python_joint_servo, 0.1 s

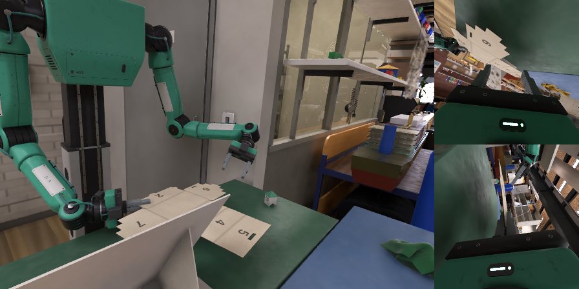R joints -11 2 -14 76 -71 59 -35, 415 18 93, 38 92 4, -9 -1 100, 1. L joints 1 16 21 90 68 -94 116, 496 345 162, 26 -75 -61, 80 52 -29, 70. Torso joints 892. Base. Camera 1081 -342 488, -69 69 -24, 69 72 7
right.servo_j([-0.184, 0.027, -0.238, 1.330, -1.247, 1.022, -0.618])
right.gripper.move(0.001)
left.servo_j([0.014, 0.278, 0.367, 1.565, 1.179, -1.648, 2.017])
left.gripper.move(0.070)
torso.move(0.892)
base.move(0.000, 0.000, 0.000)

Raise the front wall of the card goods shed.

right.servo_j([-0.209, 0.022, -0.225, 1.347, -1.224, 1.049, -0.679])
right.gripper.move(0.000)
left.servo_j([0.051, 0.249, 0.404, 1.513, 1.215, -1.646, 2.107])
